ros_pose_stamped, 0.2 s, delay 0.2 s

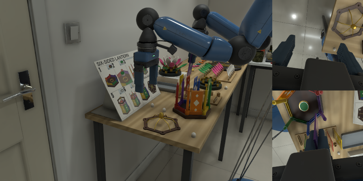R 445 19 254, 9 5 -99, 100 -1 9, 6. L 483 417 235, 0 0 -100, 0 -100 0, 94. Base. Camera 126 1092 489, 48 -81 -34, -86 -51 0
right_pose: {position: {x: 0.4451, y: 0.0187, z: 0.2540}, orientation: {x: 0.708, y: 0.704, z: 0.052, w: 0.013}}
right_gripper: {position: 0.0064}
left_pose: {position: {x: 0.4826, y: 0.4174, z: 0.2348}, orientation: {x: -1.000, y: 0.000, z: 0.000, w: 0.000}}
left_gripper: {position: 0.0940}
base: {forward: 0.0000, left: 0.0000, turn_left: 0.000}

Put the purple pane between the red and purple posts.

right_pose: {position: {x: 0.4800, y: 0.0569, z: 0.2421}, orientation: {x: 0.709, y: 0.705, z: 0.001, w: 0.002}}
right_gripper: {position: 0.0042}
left_pose: {position: {x: 0.4825, y: 0.4174, z: 0.2348}, orientation: {x: -1.000, y: 0.000, z: 0.000, w: 0.000}}
